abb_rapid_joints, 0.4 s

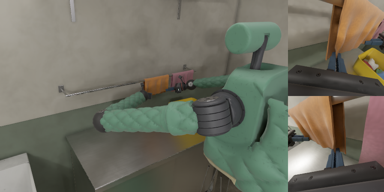R joints 68 67 -86 99 105 -5 -28, 911 -384 265, 77 55 -33, 58 -81 0, 3. L joints 70 23 -87 89 23 -22 51, 940 -174 262, 61 -71 -34, -76 -65 0, 4. Torso joints 921. Base. Camera -270 881 948, 70 -60 -40, -64 -77 3
T_ROB_R: MoveAbsJ [68.0,67.0,-85.6,98.9,105.1,-4.7,-27.7], vmax, fine, tool0;
T_ROB_R: g_MoveTo 2.6;
T_ROB_L: MoveAbsJ [70.2,23.0,-86.5,89.2,23.1,-22.2,51.3], vmax, fine, tool0;
T_ROB_L: g_MoveTo 4.1;
Set_torso [921.0];
Set_base [0.0,0.0,0.0];

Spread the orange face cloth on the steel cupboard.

T_ROB_R: MoveAbsJ [67.9,66.9,-85.5,98.8,105.2,-4.8,-27.9], vmax, fine, tool0;
T_ROB_R: g_MoveTo 0.0;
T_ROB_L: MoveAbsJ [70.2,22.9,-86.5,89.2,23.0,-22.3,51.3], vmax, fine, tool0;
T_ROB_L: g_MoveTo 0.1;
